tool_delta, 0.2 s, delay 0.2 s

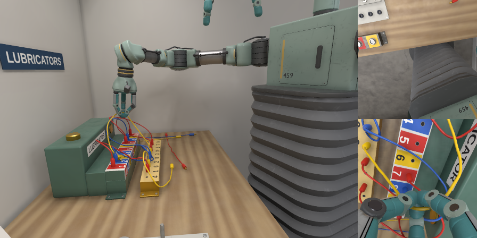R -229 166 811, -15 99 3, -97 -15 18, 0, tips 0 -7 146, 5 2 147, -5 1 147. L 116 -134 556, 0 100 0, -40 0 91, 142, tips 0 82 147, 71 -41 147, -71 -41 147. Base. Camera 384, -1 23 97, 100 3 0

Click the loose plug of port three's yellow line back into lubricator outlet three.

R509519443483502491555t500532475i461478456m541477456 L500500500 B500500500
